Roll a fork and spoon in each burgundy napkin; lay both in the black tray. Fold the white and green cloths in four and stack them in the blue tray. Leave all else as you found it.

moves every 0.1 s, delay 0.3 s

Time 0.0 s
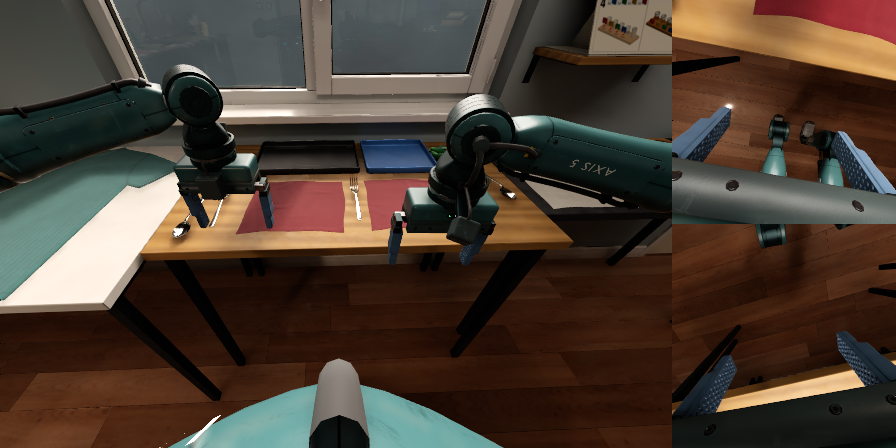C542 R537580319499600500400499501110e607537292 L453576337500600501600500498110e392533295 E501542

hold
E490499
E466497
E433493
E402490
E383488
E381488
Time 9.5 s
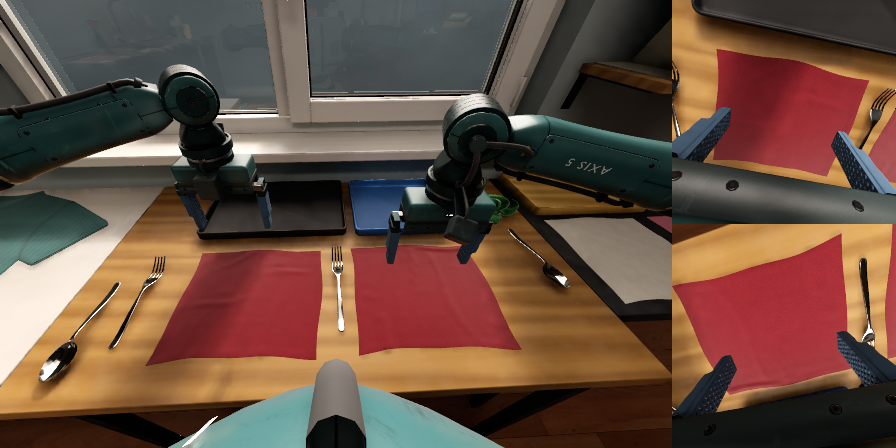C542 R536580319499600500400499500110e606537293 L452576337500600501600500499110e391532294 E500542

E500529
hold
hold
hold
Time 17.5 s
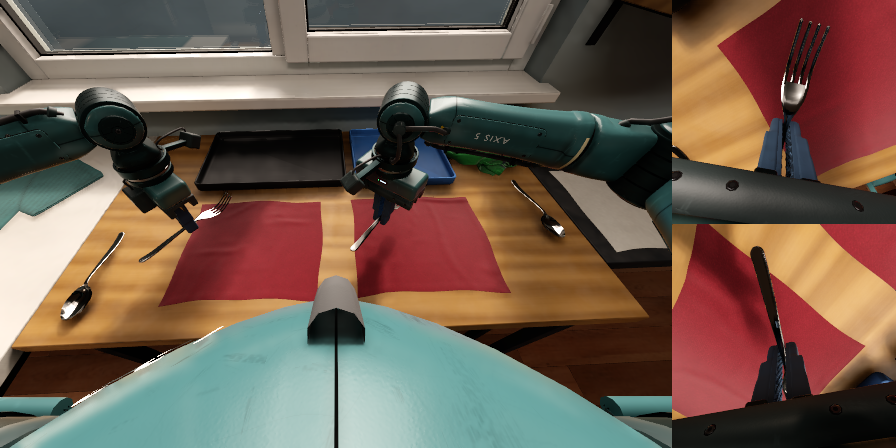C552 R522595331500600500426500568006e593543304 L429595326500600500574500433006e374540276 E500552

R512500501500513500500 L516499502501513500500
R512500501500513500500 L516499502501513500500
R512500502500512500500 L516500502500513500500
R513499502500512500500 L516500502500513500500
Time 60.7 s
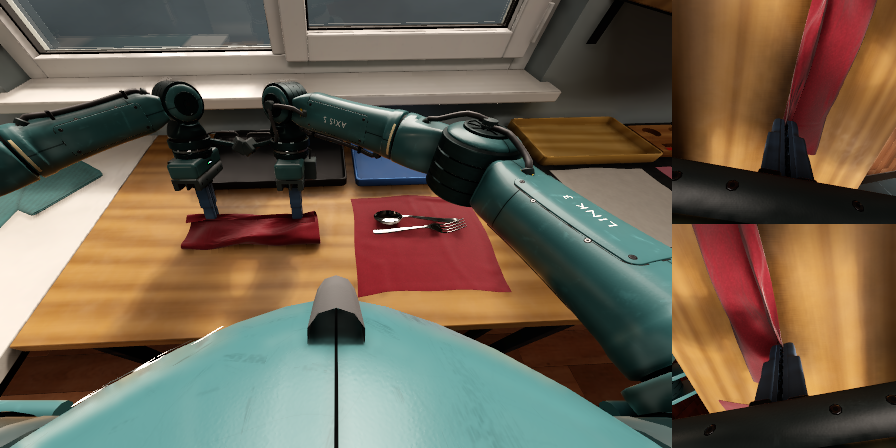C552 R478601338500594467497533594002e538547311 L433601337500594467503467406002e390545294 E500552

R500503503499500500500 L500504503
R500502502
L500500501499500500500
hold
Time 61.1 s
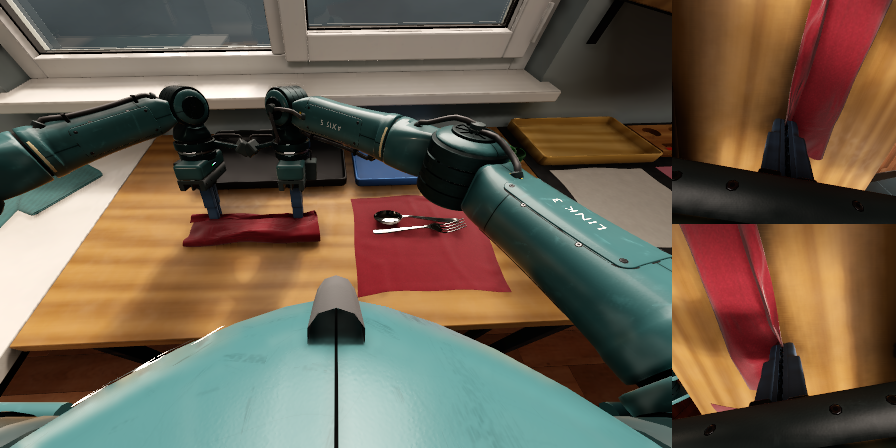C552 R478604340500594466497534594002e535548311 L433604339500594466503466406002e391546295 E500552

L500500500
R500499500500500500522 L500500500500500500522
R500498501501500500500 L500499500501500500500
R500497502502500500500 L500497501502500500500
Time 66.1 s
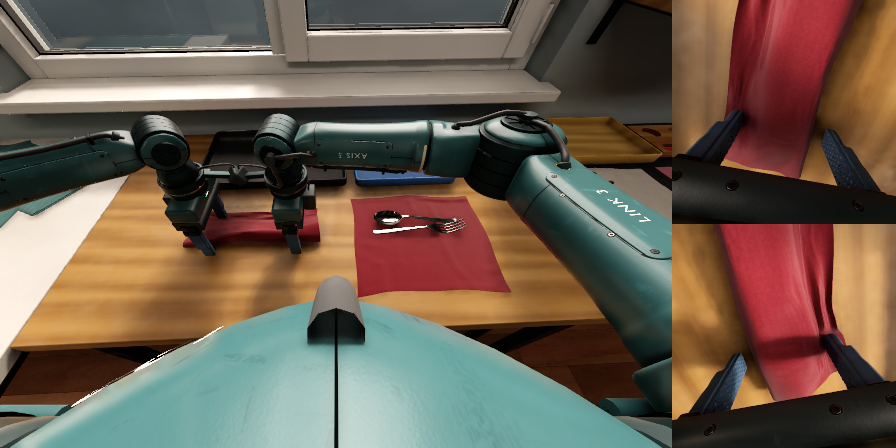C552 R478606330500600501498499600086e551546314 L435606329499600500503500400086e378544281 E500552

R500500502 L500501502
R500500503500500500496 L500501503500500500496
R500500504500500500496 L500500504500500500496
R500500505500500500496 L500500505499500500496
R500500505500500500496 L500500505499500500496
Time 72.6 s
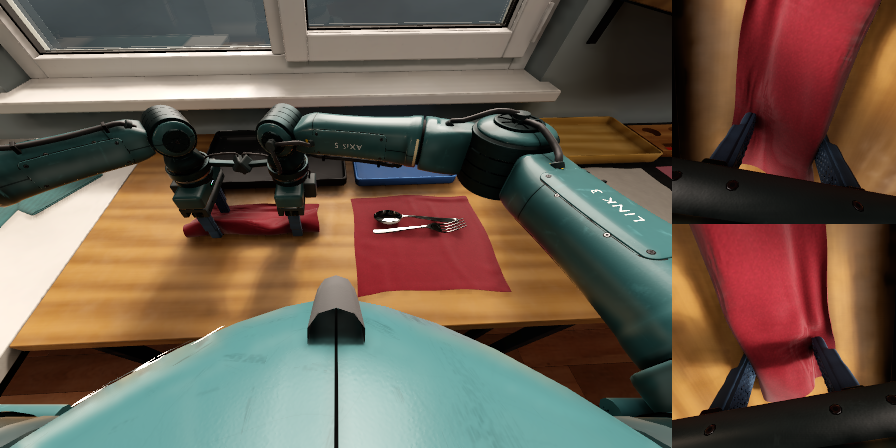C552 R478606338500600500497500600060e549546314 L435606337500600500503500400060e381545285 E500552

R500500500 L500500500
R500498500 L500499500
R500497500 L500497500
R500496500 L500496500
hold
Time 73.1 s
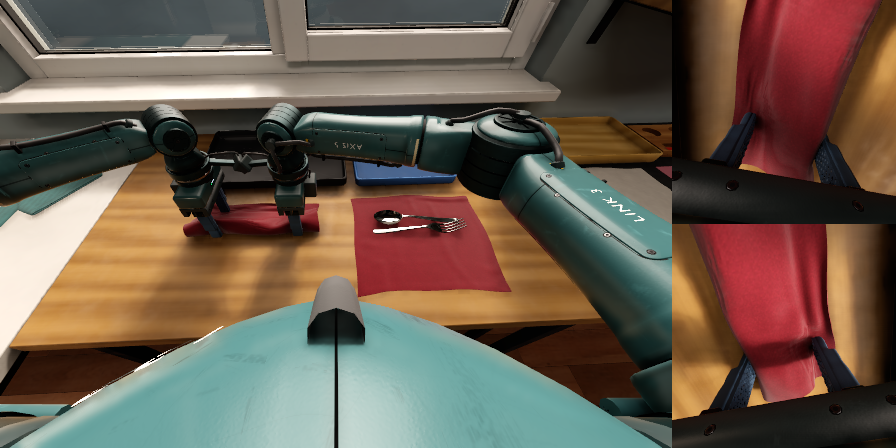C552 R478605338500600500497500600060e549545313 L435606337500600500503500400060e381545285 E500552

hold
L500500500
hold
R500500500500500500497 L500500500500500500497
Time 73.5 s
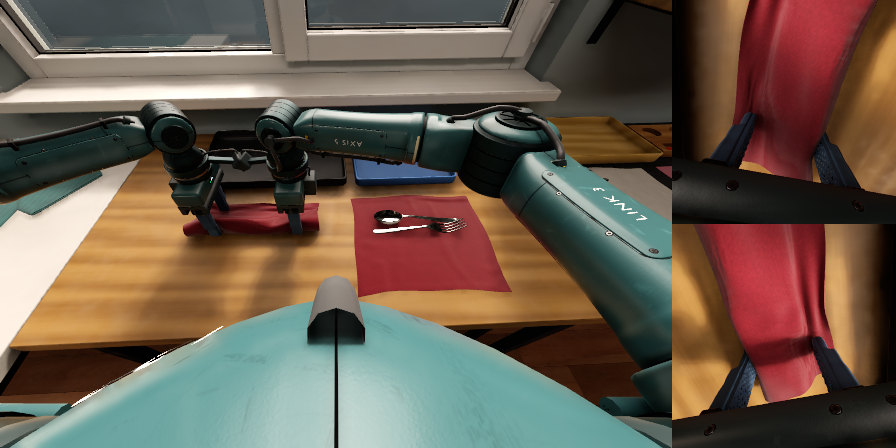C552 R478604338500600500497500600060e549545313 L435605337500600500503500400060e381544285 E500552

hold
R500500499500500500497
hold
R500500500500500500497
L500500499500500500497
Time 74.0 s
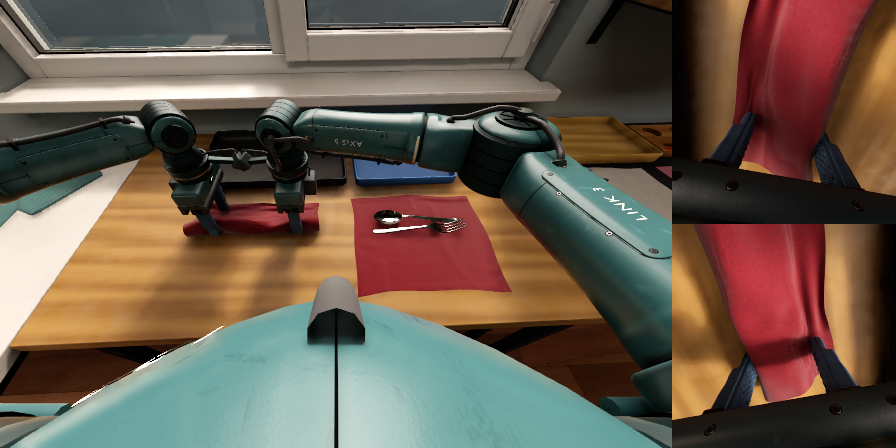C552 R478604338500600500497500600054e549545313 L435605337500600500503500400060e381544285 E500552

R500500500500500500497
L500500500500500500497
R500500500500500500497
L501500500500500500497
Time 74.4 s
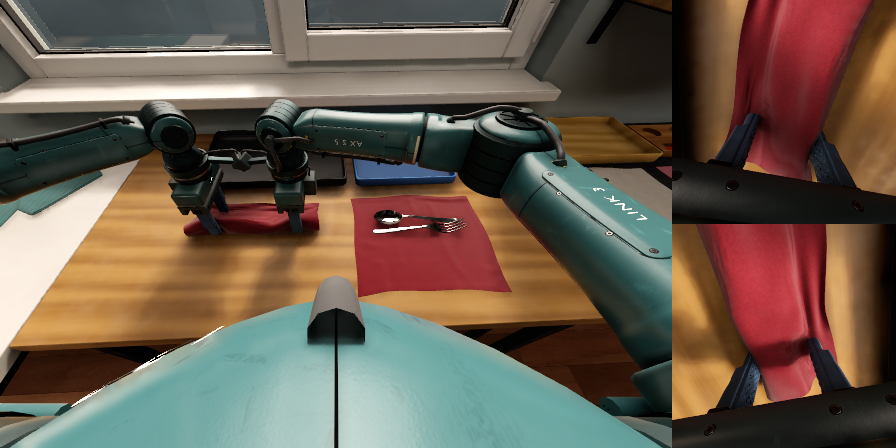C552 R478604338500600500497500600048e549545313 L435605337500600500503500400054e381544285 E500552

R500500500500500500497
L500500500500500500497
R500500500500500500497
L500500500500500500497
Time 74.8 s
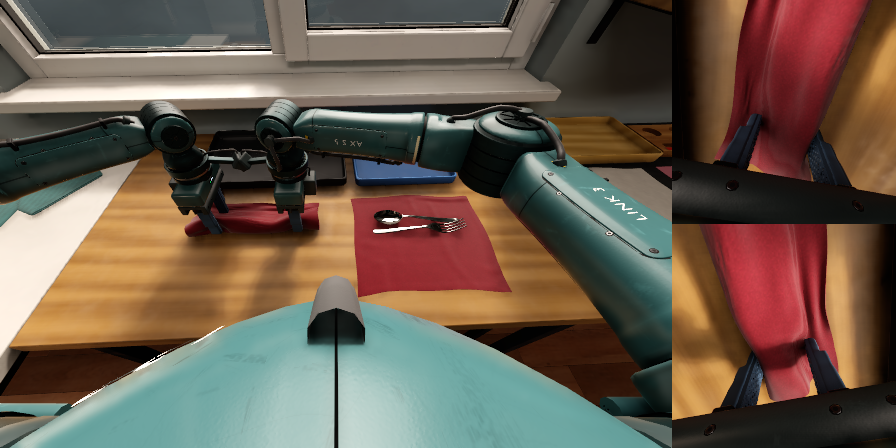C552 R478604338500600500497500600042e549545313 L435605337500600500503500400048e381544285 E500552

R500500500500500500497
L500500500500500500497
R500501500500500500497
L500500500500500500497
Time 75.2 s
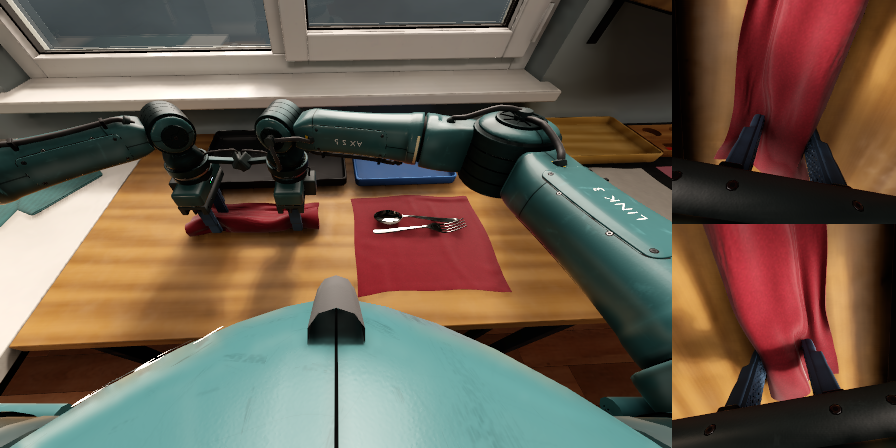C552 R478604338500600500497500600036e549545313 L435605337500600500503500400042e381544285 E500552

R500500500500500500497
L500501500500500500497
R500500500500500500497
L500500500500501500497
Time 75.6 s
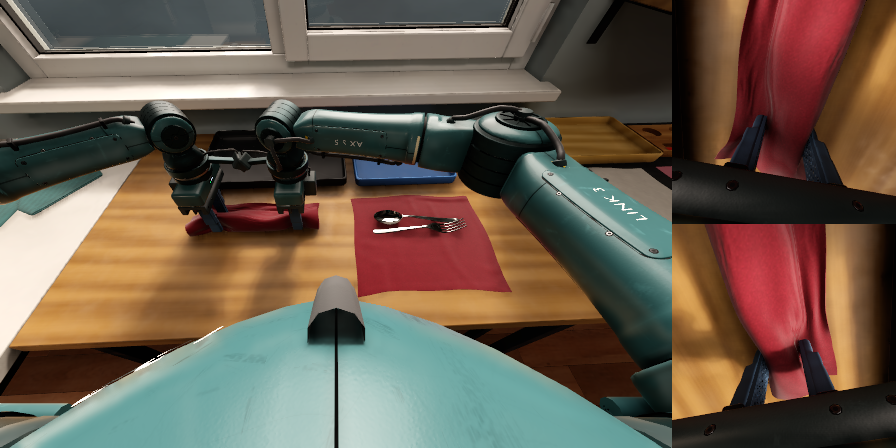C552 R478604338500600500497500600030e549545313 L435605337500600500503500400037e381544285 E500552

R500500500500500500497
L500500500500500500497
R500500500500500500497
L500500500500500500497
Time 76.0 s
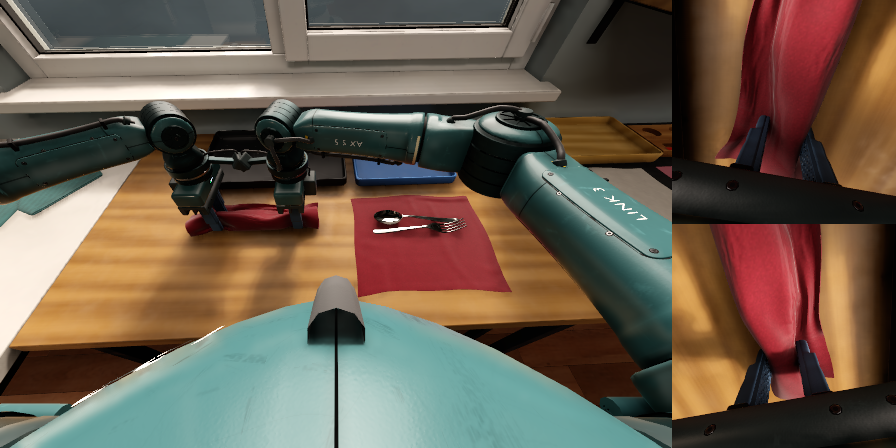C552 R478604338500600500497500600027e549545313 L435605337500600500502500400032e381544285 E500552

hold
L500500500500500500497
hold
L500500500500500500497
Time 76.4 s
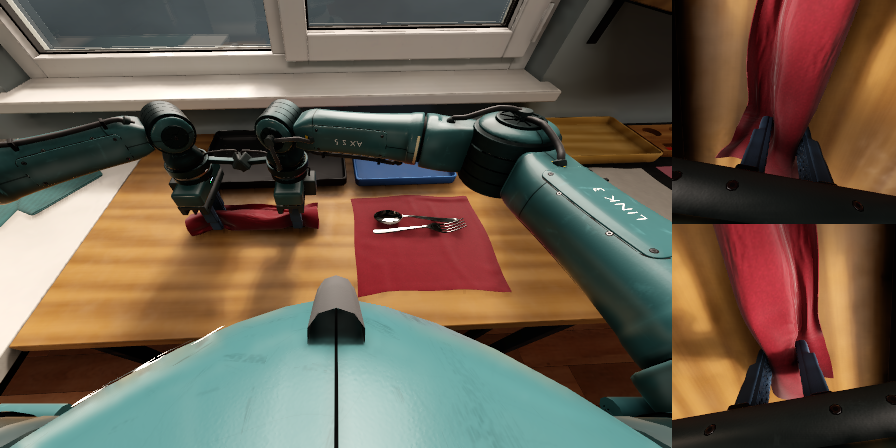C552 R478604338500600500497500600026e549545314 L435605337500600500502500400026e381544285 E500552

hold
L500501500500500500497
hold
L500501500500500500497
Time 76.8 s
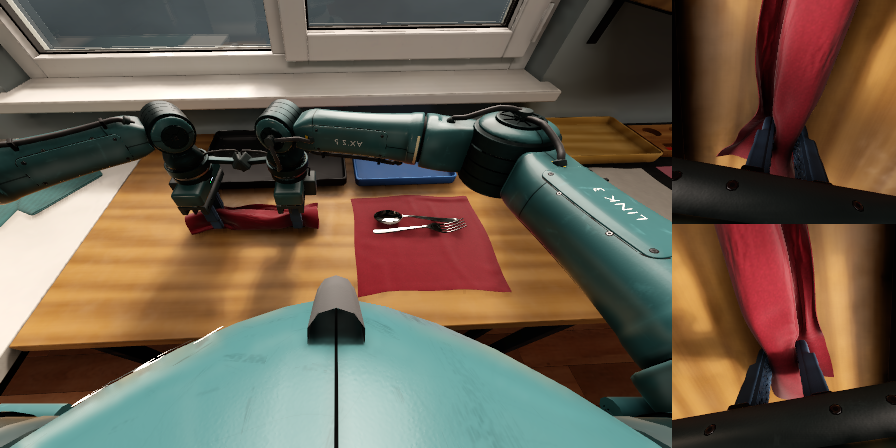C552 R478604338500600500497500600026e549545314 L435605337500600500502500400020e381544285 E500552

hold
L500501500500500500497
hold
hold
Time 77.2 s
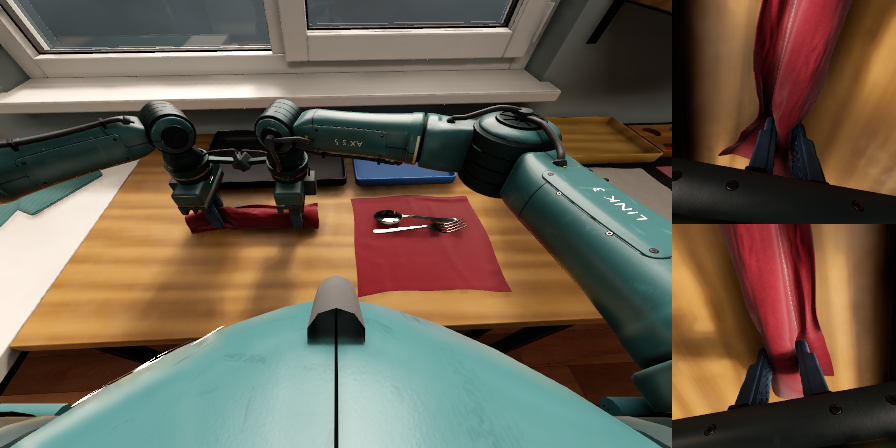C552 R478604338500600500497500600026e549545314 L435605337500600500503500400016e381544285 E500552

L500501499499501500497
hold
R500501499 L500501498500501500497
L500501497
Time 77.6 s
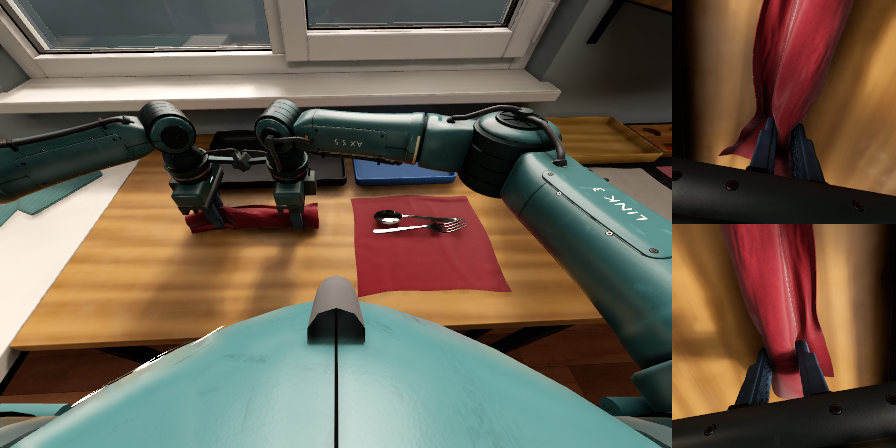C552 R478604338500600500497500600026e549545314 L435605337500600500503500400015e381544285 E500552

R500500498 L500501497
R500500498 L500501497
R500501498
L499502498
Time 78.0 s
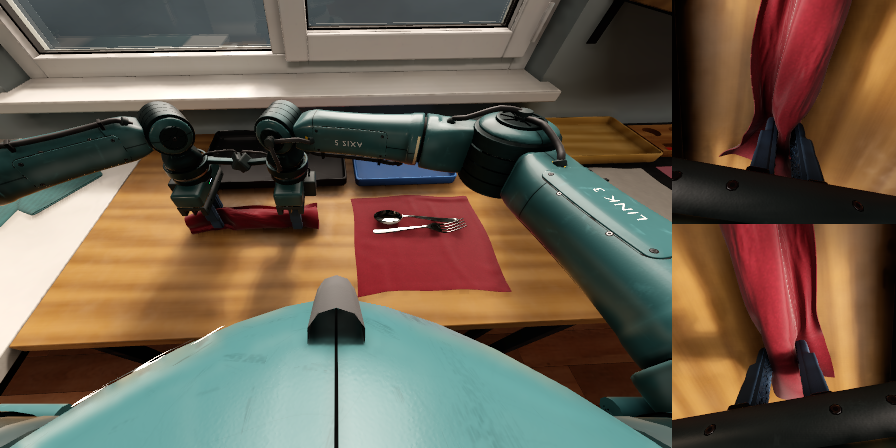C552 R478604337500600500497500600026e549545314 L435605336500600500503500400014e381544285 E500552

R500500499 L499502497
R500500498
R500501498 L500502497
hold
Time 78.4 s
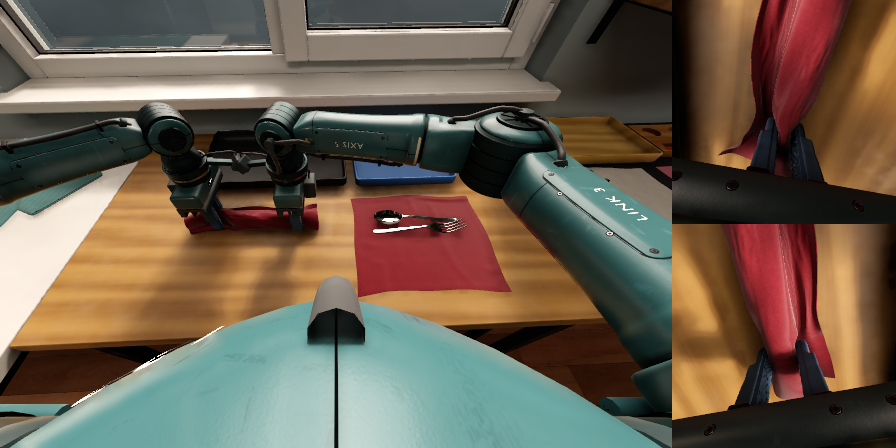C552 R478605336500600500497500600026e549545314 L435605336500600501503501400014e380544284 E500552

R500501499 L500502498
hold
hold
hold
